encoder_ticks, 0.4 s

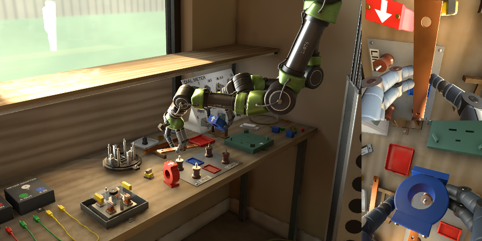R joints -42 -6 103 -52 -75 -126, 449 -66 162, 20 -28 -94, -95 19 -26, 68, tips 0 -43 145, 12 42 147, -12 41 147. L joints -5 11 80 21 -58 150, 583 139 109, -5 -3 -100, 86 -50 -3, 19, tips 0 18 145, 12 -18 146, -12 -18 146. Torso joints 764. Base. Camera 208 1437 702, 25 -91 -33, -97 -26 -1
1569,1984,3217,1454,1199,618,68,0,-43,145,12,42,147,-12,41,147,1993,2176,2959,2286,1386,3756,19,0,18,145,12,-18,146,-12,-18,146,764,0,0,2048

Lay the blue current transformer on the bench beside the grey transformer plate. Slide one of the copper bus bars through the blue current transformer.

1593,1948,3234,1455,1364,819,53,0,-23,142,12,26,145,-12,24,145,1993,2175,2961,2286,1385,3757,5,0,3,139,12,-5,141,-12,-3,140,764,0,0,2048
